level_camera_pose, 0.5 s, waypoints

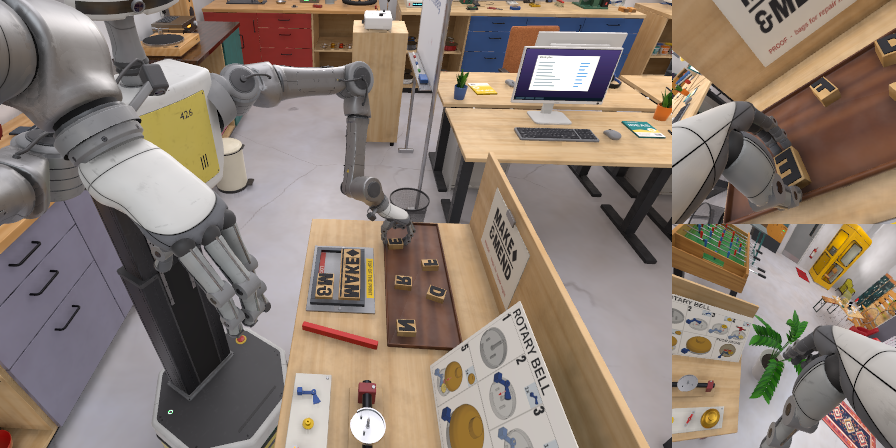R -127 292 276, 0 100 0, 84 0 -54, 104, tips 9 -10 133, 25 112 135, 7 113 135, -11 113 131. L 207 886 1020, 1 100 0, -100 1 -8, 50, tips 13 -16 134, 25 -82 135, 6 -82 136, -11 -44 71. Base. Camera 1776, 0 62 78, 100 0 0
R468573319500600500584500446104t500500500i500500500m500500500r500500500 L552721505501600500400501492050t500500500i500500500m500500500r500500500 B500500500

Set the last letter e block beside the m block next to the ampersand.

L552721505501600500400501492032t501486499i500506500m500507499r500500498
